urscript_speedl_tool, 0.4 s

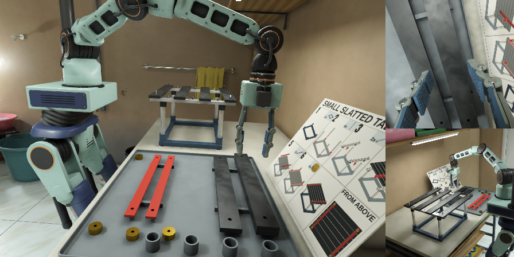R 179 231 618, 0 100 1, 100 0 -5, 58. Base. Camera 362, 1 28 96, 100 -5 0

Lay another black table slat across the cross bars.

speedl(in_tool([-0.013, 0.006, 0.006, 0.00, 0.00, 0.00]), a=5)
rq_move(147)
set_base([0.000, 0.000, 0.000])
